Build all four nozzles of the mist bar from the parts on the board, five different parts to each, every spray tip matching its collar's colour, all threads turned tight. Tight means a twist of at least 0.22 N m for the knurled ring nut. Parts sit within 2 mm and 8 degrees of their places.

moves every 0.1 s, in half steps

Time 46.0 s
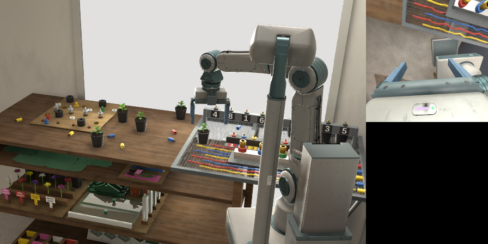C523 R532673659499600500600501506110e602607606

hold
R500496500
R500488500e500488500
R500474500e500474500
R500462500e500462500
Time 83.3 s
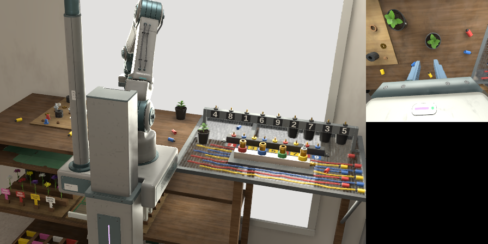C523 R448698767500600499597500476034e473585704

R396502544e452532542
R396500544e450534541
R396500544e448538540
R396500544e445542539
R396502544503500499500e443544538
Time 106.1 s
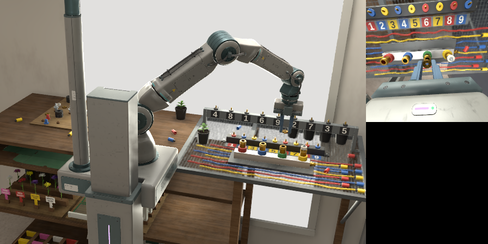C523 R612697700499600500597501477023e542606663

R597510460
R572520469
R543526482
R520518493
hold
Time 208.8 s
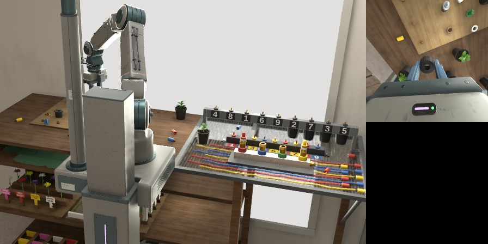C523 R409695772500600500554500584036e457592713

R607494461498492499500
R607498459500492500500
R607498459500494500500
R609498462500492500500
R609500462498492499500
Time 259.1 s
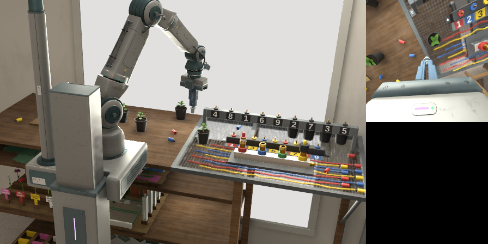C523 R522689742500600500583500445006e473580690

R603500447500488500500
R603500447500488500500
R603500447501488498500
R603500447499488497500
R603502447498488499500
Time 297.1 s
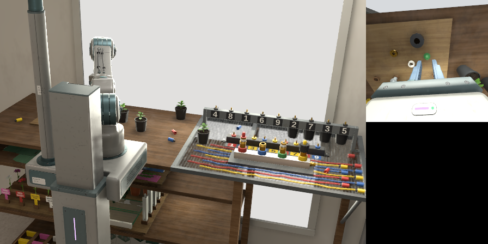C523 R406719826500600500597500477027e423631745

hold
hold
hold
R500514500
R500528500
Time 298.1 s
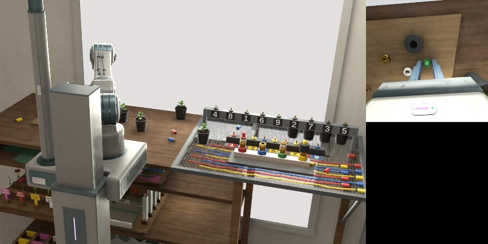C523 R406731826500600500597500477027e423638747

hold
hold
R500498500500500500482
hold
hold
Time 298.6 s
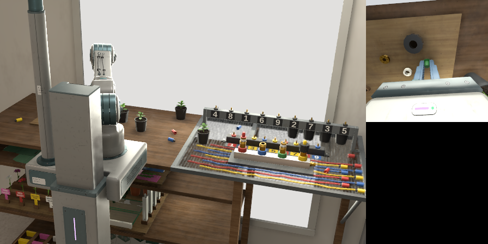C523 R406731826500600500597500477013e423638747

R500500500
hold
R500500500500500500495
R500500500500500500504
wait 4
R500486500
R500468500
R500440500
R503420497
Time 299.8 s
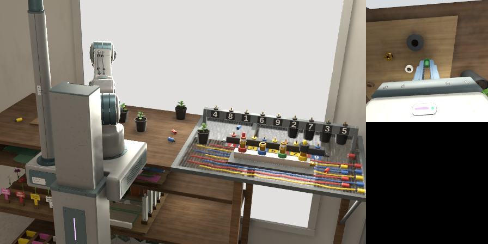C523 R406724826500600500597500477013e423634746

R514400492
R525396484
R547406471
R565424458
R581448450
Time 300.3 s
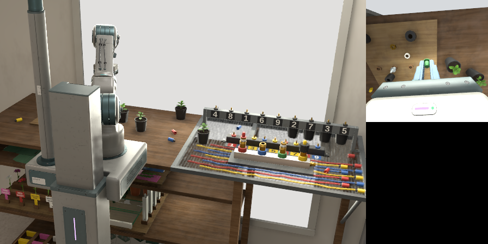C523 R415700820500600501597500477013e428614738

R590466444
R596484440
R596494438
R596500438
R596500440e553462462
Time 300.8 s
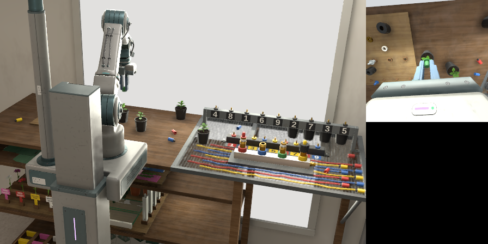C523 R440696805500600501597500477013e441598727

R596498440
R596498438
R596500438
R596500438
R596500440
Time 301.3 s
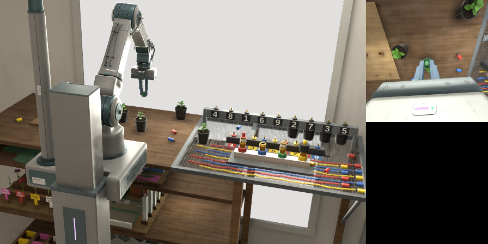C523 R465696789500600501597500477013e453590716

R596498440
R596500438
R598498439
R596500438
R596500440
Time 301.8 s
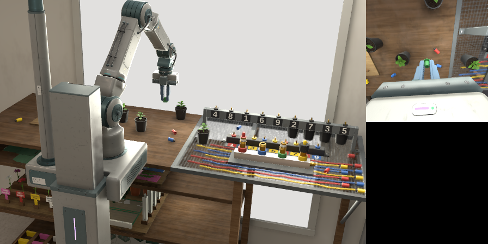C523 R490696773500600501597500477013e464586707

R596500440
R596500440497500501500
R594500437
R596500438
R596500438
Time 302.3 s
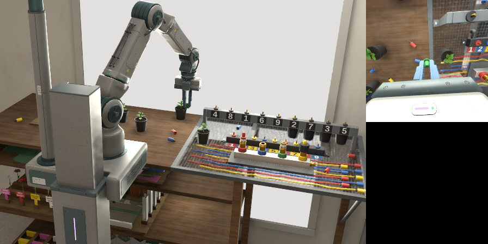C523 R515696757500600500597500477013e474586700

R596500440
R596500440
R596500438
R596500438
R596500440
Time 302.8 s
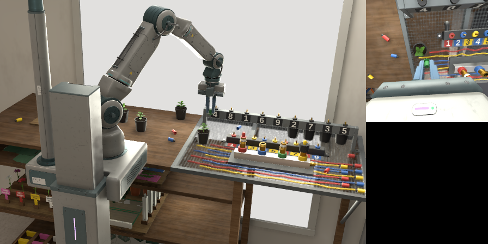C523 R538696743500600500597500477013e486589694

R594500439
R596500440
R596500438
R596500440
R594502439
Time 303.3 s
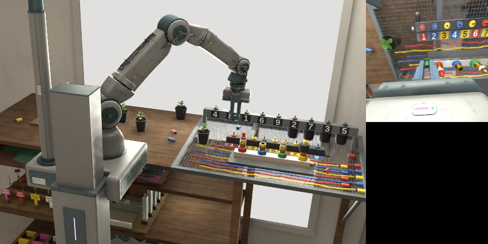C523 R566696726500600500597500477013e499596688

R594502439
R596500438
R596500438
R596502440
R596502440
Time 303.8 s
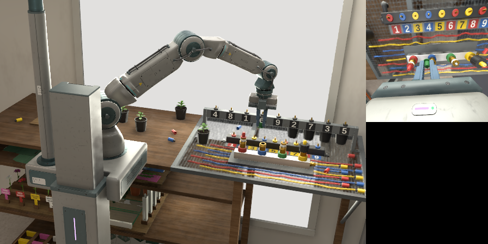C523 R591696710500600500597500477013e513610682

R595504442500502500500
R588508443
R566518456
R542524475
R519516490
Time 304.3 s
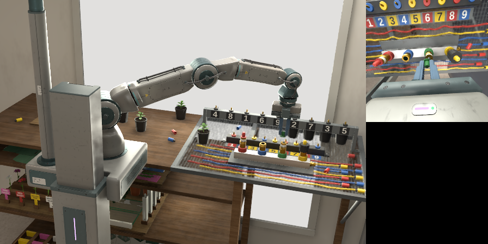C523 R611699697499600500597501476013e526633677

hold
hold
hold
R499512502
R499526502
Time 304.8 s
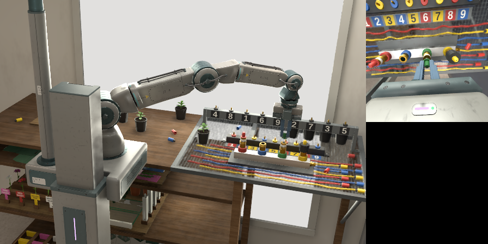C523 R611701697500600500597500476013e526635677

R499532502
R500526500
R500516500
hold
hold
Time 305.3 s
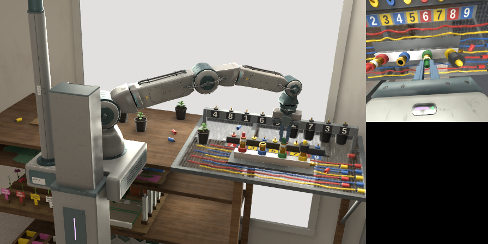C523 R611706697500600500597500476013e527636677

R500504500500500500514
hold
hold
hold
hold
hold
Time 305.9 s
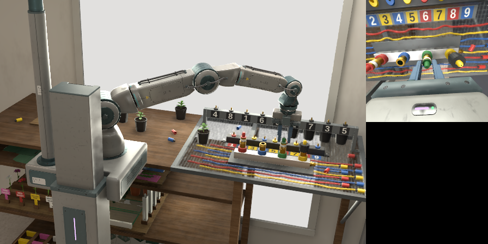C523 R611706697500600500597500476027e527636677

R500478500
R495456502
R472442513500498500500
R443442526500496500500
R418458535500494500500
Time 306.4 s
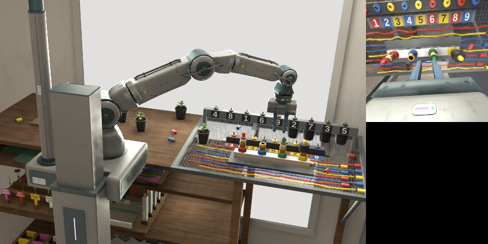C523 R606696700500600500597500477027e522624677

R401482542500494500500
R396498544499494502500
R393500545499494502520
R394502543500494500500
R394502543500492500500
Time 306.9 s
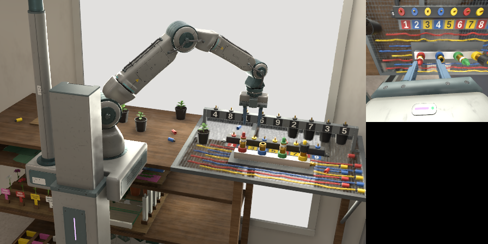C523 R576694712501600500599499483047e505599681

R394500543499492502500
R396500544499492502500
R396502544502494501500
R395502546502494501500
R395500546499492502500
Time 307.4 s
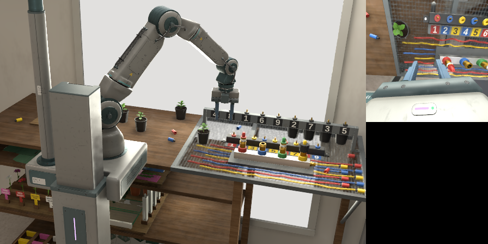C523 R551695722501600501599500489047e490587684

R396500544499492502500
R396502544500492500500
R396502544500492500500
R395500546500492500500
R396500544499492502500
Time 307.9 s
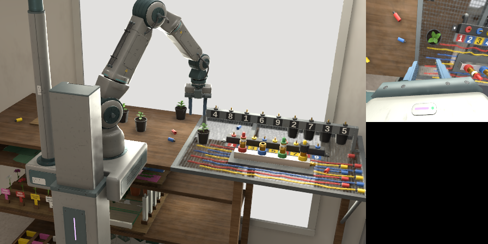C523 R521695735501600500600499497047e476580687

R396502544499492502500
R396502544500492500500
R395502546500492500500
R396500544500492500500
R396502544501492503500
